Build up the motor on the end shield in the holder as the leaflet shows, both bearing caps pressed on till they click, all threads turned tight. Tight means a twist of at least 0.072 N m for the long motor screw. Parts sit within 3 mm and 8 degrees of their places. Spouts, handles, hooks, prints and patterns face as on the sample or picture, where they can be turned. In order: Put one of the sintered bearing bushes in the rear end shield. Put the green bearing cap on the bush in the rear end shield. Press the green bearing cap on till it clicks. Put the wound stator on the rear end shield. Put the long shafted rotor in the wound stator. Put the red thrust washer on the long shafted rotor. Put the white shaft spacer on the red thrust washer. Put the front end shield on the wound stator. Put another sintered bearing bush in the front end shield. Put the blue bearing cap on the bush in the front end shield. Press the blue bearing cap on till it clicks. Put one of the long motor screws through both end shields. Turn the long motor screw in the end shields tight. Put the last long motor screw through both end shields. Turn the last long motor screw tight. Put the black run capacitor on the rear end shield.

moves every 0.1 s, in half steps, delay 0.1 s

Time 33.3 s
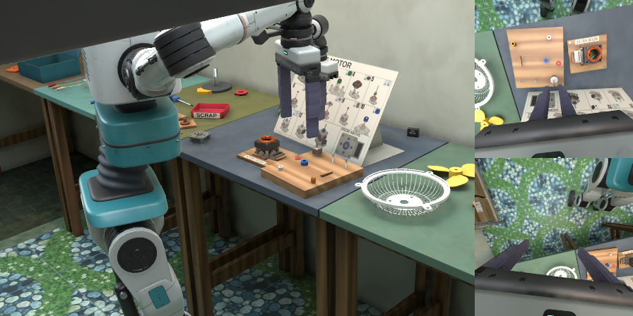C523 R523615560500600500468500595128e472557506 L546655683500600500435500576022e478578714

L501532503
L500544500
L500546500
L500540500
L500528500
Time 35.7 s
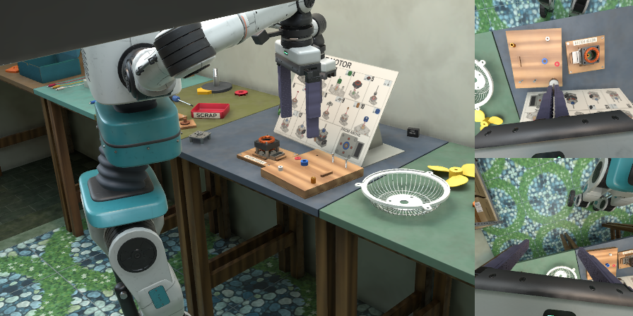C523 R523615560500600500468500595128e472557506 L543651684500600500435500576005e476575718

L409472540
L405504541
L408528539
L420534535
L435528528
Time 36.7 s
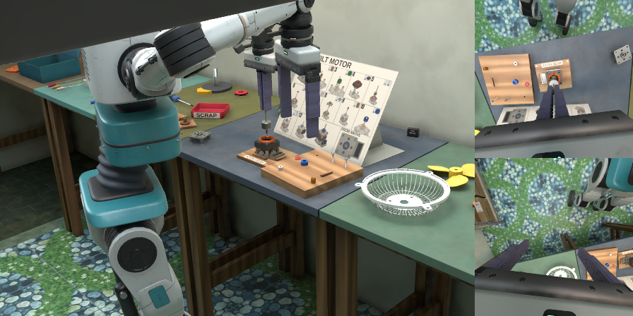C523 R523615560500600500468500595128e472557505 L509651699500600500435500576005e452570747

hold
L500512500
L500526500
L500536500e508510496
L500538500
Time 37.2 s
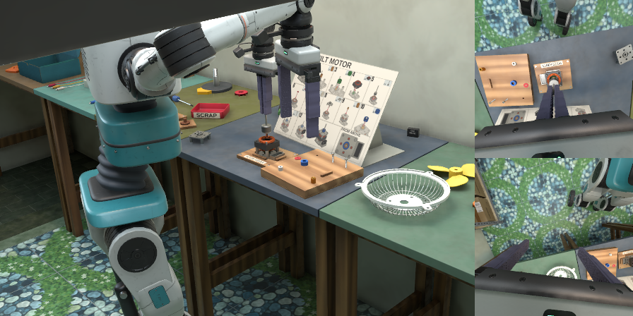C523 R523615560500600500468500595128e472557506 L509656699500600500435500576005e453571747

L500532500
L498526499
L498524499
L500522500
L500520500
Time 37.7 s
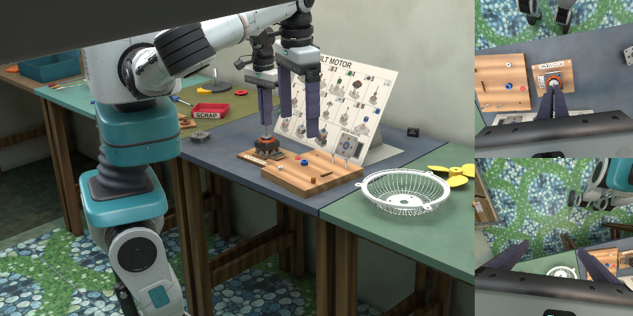C523 R523615560500600500468500595128e472557506 L508664699500600500435500576005e454575746

L500516500
L500508500
hold
hold
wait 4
L498500499499500502517
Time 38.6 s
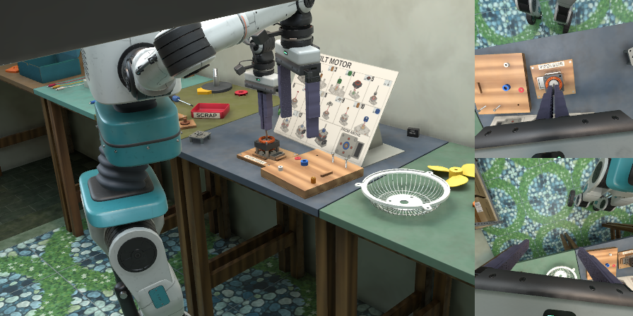C523 R523615560500600500468500595128e472557506 L509667699500600500435500576005e455577746

hold
L500500500500500500500
hold
L500500500
hold
L500494500
L500482500
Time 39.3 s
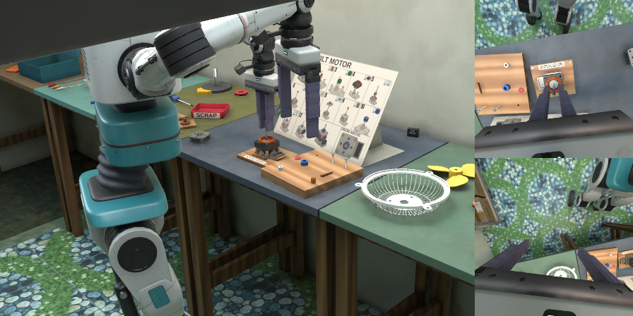C523 R523615560500600500468500595128e472557506 L508667699500600500435500576022e455577746

L500460500
L501432498
L513418488500500500508
L532420471e523460470
L550446454e545470450
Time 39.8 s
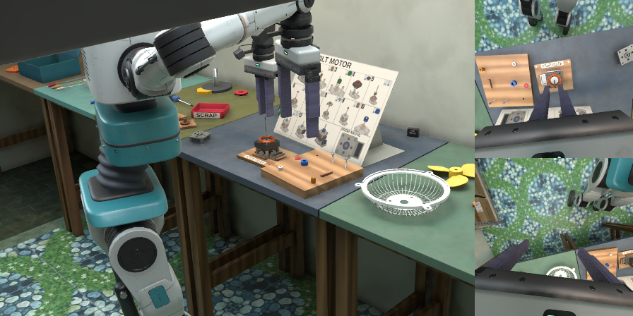C523 R523615560500600500468500595128e472557506 L509653698500600500435500576022e454571746

L566486441
L563530442
L548568455
L534592470
L528600476
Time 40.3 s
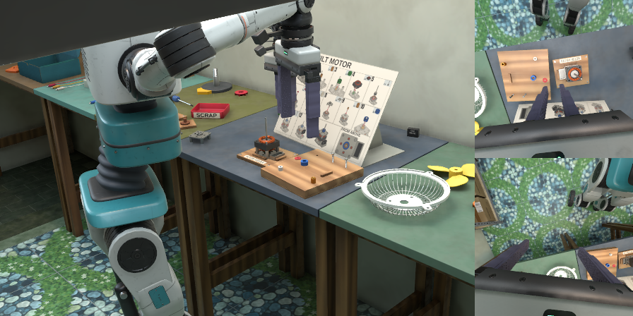C523 R523615560500600500468500595128e472557506 L524654684499600500435499576030e468572731

L522594480
L518578485
L512556489
L507536492
L503520497
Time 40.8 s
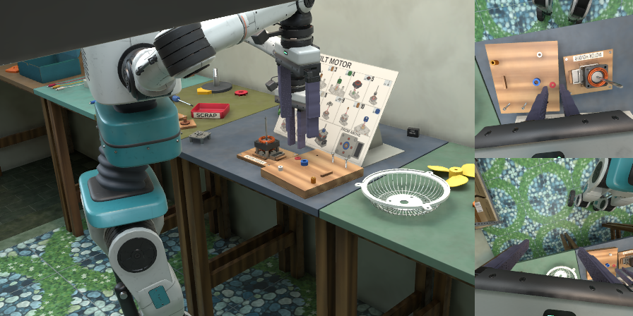C523 R523615560500600500468500595128e472557506 L530676679499600500435500576030e474585723

hold
hold
hold
L500506500
L500514500
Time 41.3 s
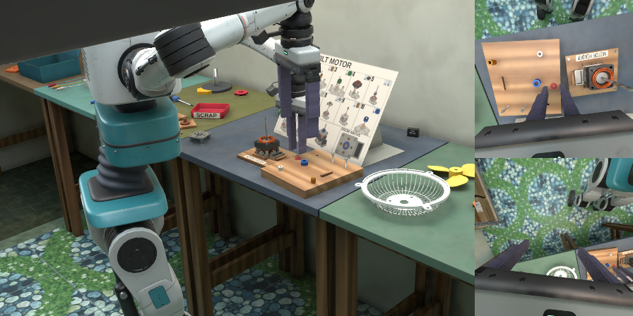C523 R523615560500600500468500595128e472557506 L531679679500600500435500576030e475587723

L500522500
L500528500
L500524500e502504494
L500514500e501500496
hold
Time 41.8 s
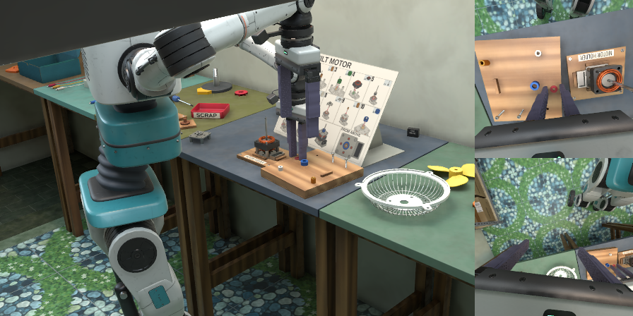C523 R523615560500600500468500595128e472557506 L531685679500600500435500576030e475589721

L500502500
hold
L501500498500500500470
hold
L498500499
hold
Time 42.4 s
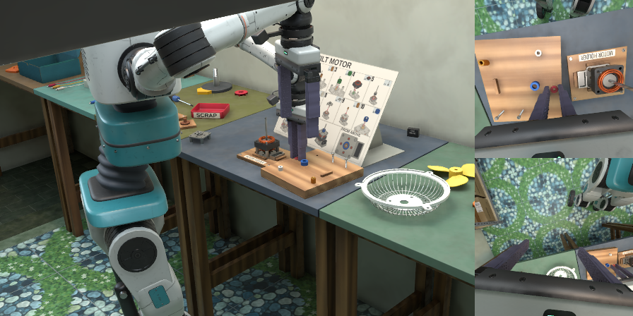C523 R523615560500600500468500595128e472557506 L531685678500600500435500576019e475589721

hold
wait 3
L502488501
L502472501
L500446500
L499422502
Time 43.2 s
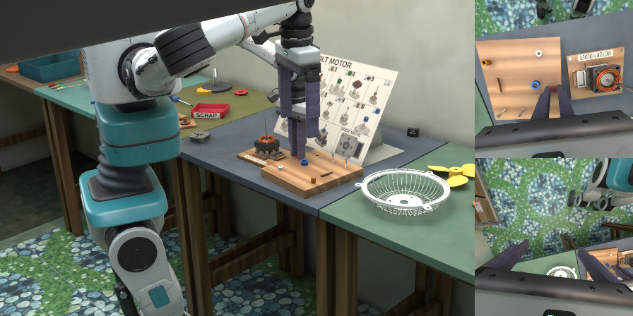C523 R523615560500600500468500595128e472557506 L531682679500600500435500576018e475588722

L494406504
L488402509
L472412526
L453428543
L438450556
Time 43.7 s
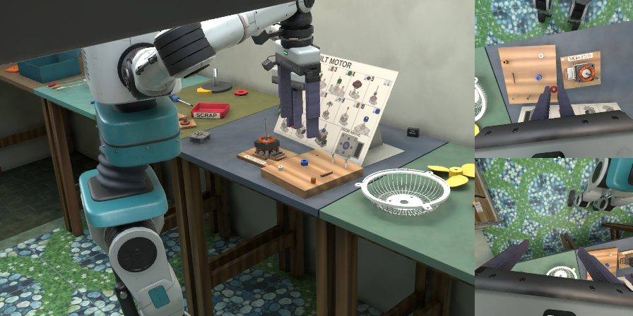C523 R523615560500600500468499595128e472557506 L527658681501600500435500576018e470575728

L431468563e437472565
L438480556
L450486546
L466492530
L479496518
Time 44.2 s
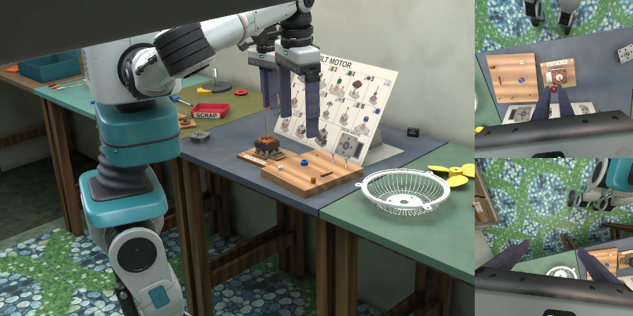C523 R523615560500600500468499595128e472557506 L511649696501600500435501576018e454568745

L490498509
hold
hold
hold
L500512500
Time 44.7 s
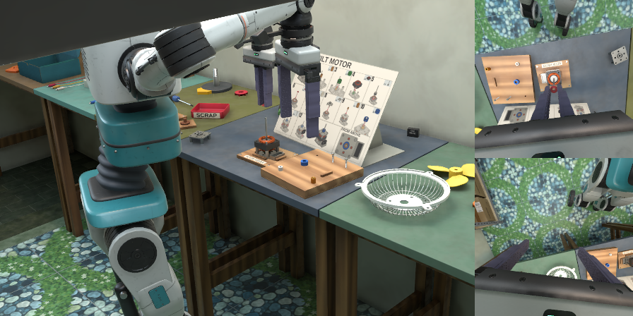C523 R523615560500600500468500595128e472557506 L508648699500600500435500576018e452568747

L500528500
L500538500
L500542500
L500536500
L500532500
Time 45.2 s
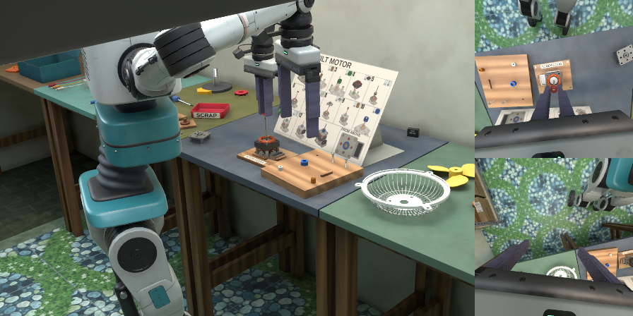C523 R523615560500600500468500595128e472557506 L508657699500600500435500576018e453571747

L500544500
L500560500
L500562500e510520495
L500554500e511516493
L500538500e505516498
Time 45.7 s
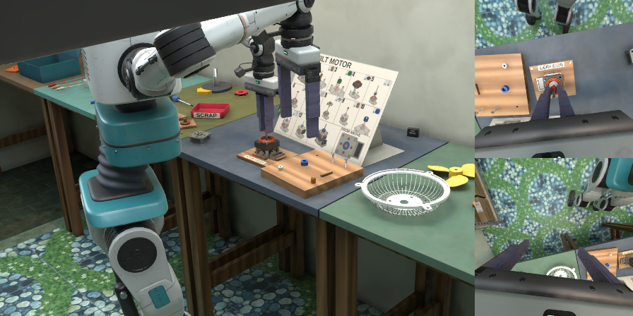C523 R523615560500600500468500595128e472557506 L508671699500600500435500576018e455577746

L500524500e505514498
L500510500
hold
L500500500
hold
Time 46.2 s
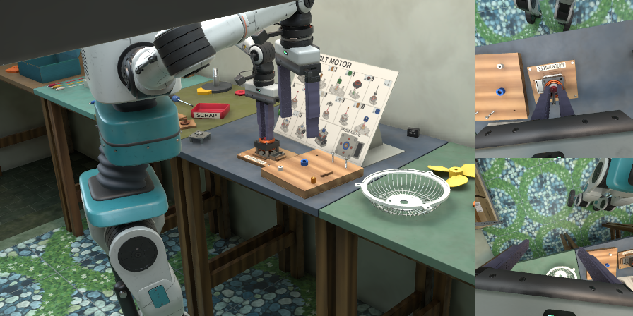C523 R523615560500600500468500595128e472556505 L508675699500600500435500576018e456580745

L500500500500500500510
L500500500500500500509
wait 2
L500498500
L500488500
L500472500
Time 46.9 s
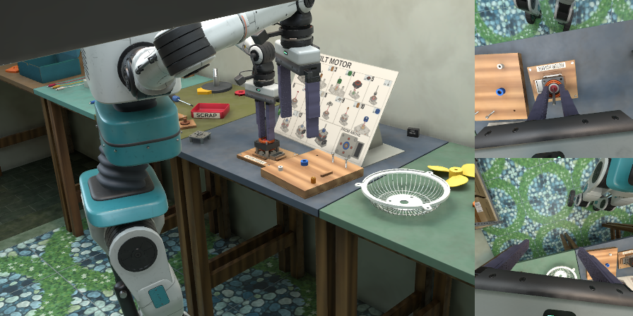C523 R523615560500600500468500595128e472556505 L508675699500600500435500576027e456580746

L500446500
L500424500
L501408498
L503404491500500500497
L509424463
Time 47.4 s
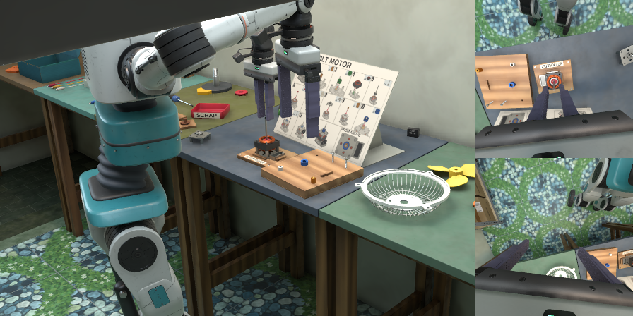C523 R523615560500600500468500595128e472556505 L508655698501600500435500576027e453573747

L513456433e538472458
L517508421e549492452
L517554423
L515576429
L516578431
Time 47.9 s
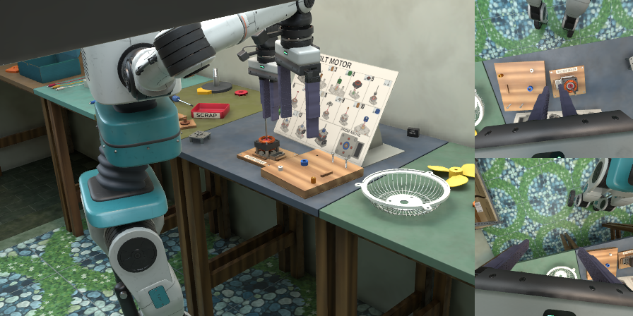C523 R523615560500600500468500595128e472557506 L512655680500600501435499576024e463569737

L514576431
L513572433
L512562443
L510548455
L506532470
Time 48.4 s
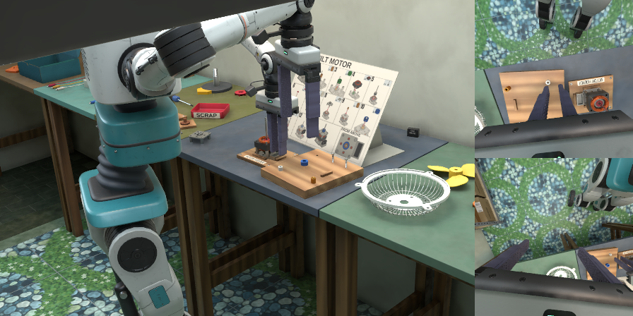C523 R523615560500600500468500595128e472557506 L516674663500600500435499576024e475581722

L502520482
L501510492
L501502498
hold
hold
L500512500
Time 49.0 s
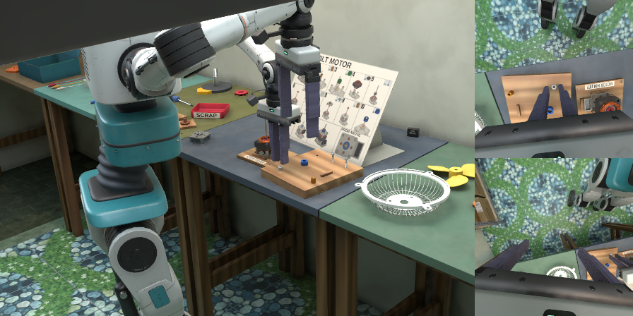C523 R523615560500600500468500595128e472557506 L516678659500600500435500576024e477584718

L500524500
L499526502
L500520500
L500512500
hold
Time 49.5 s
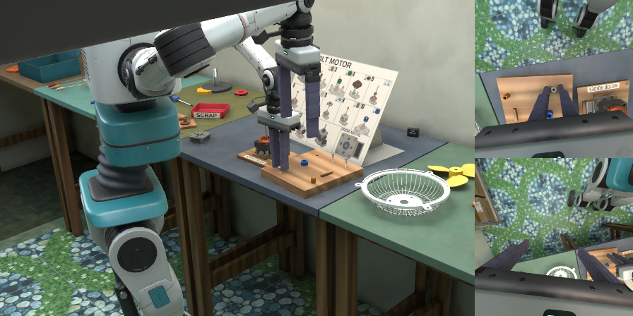C523 R523615560500600500468500595128e472557506 L516683659500600500435500576024e477587717

hold
L500500500500500500476
hold
hold
hold
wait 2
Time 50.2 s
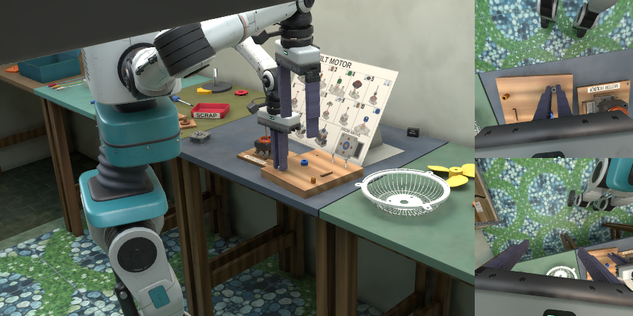C523 R523615560500600500468500595128e472557506 L516684660500600500435500576013e477587717

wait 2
L500488500e502488501
L498472506e499478504
L495452520e491470520
L494436536e480462538
L490432558e469456553
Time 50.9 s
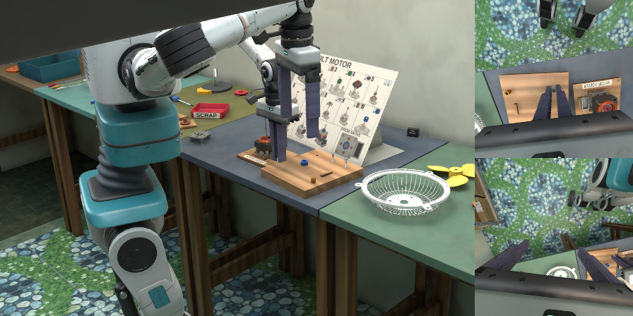C523 R523615560500600500468500595128e472557506 L516676662501600500435500576013e476583719

L484438575
L481440583
L483440583
L484442581
L483444577501500503500
